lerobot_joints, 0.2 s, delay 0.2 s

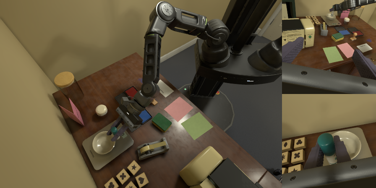R joints -102 -46 -122 97 42 -39 96, 608 -635 140, 63 -55 -54, -66 -75 0, 24. L joints -4 -1 -16 129 57 63 55, 433 75 323, 24 -90 -37, -97 -24 -3, 110. Torso joints 510. Camera 804 -468 774, -56 -10 -82, -15 99 -2
{"right_j1.pos": -101.8, "right_j2.pos": -46.1, "right_j3.pos": -122.4, "right_j4.pos": 96.9, "right_j5.pos": 41.8, "right_j6.pos": -38.8, "right_j7.pos": 96.0, "right_grip.pos": 22, "left_j1.pos": -3.6, "left_j2.pos": -1.3, "left_j3.pos": -16.2, "left_j4.pos": 128.6, "left_j5.pos": 57.3, "left_j6.pos": 62.7, "left_j7.pos": 54.6, "left_grip.pos": 100, "t1.pos": 510.3}

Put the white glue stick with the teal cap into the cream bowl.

{"right_j1.pos": -104.7, "right_j2.pos": -52.8, "right_j3.pos": -123.9, "right_j4.pos": 83.4, "right_j5.pos": 45.6, "right_j6.pos": -32.9, "right_j7.pos": 85.7, "right_grip.pos": 16, "left_j1.pos": -3.7, "left_j2.pos": -1.5, "left_j3.pos": -16.2, "left_j4.pos": 128.5, "left_j5.pos": 57.2, "left_j6.pos": 62.7, "left_j7.pos": 54.9, "left_grip.pos": 100, "t1.pos": 508.9}
